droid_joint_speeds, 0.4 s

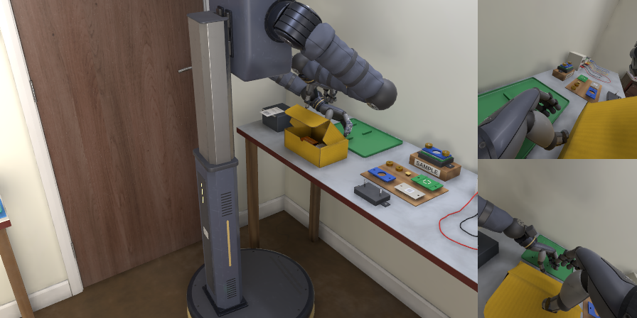R joints 48 20 -99 130 3 -97 101, 319 39 216, 4 18 -98, 99 12 7, 77, tips 15 2 125, 21 94 126, 4 94 125, -12 94 122, -27 95 107. L joints 27 34 -68 73 -48 31 138, 424 39 64, -37 -70 -61, -86 51 -6, 42, tips 15 -18 124, 21 -75 125, 4 -76 126, -13 -76 122, -27 -77 109. Torso joints 881. Base. Camera -636 -1386 911, 35 80 -48, 91 -42 -4

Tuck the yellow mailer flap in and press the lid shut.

[-0.11, 0.00, -0.11, -0.03, -0.16, 0.01, 0.05, 0.36, 0.003, 0.038, 0.002, 0.000, -0.017, 0.003, 0.000, -0.013, 0.000, 0.000, -0.008, 0.000, -0.001, -0.009, 0.004, -0.01, 0.01, 0.00, 0.03, 0.00, -0.01, 0.00, 0.56, 0.000, 0.000, 0.000, 0.000, 0.000, 0.000, 0.000, 0.000, 0.000, 0.000, 0.000, 0.000, 0.000, 0.000, 0.000, 0.000, 0.000, 0.000, 0.000]
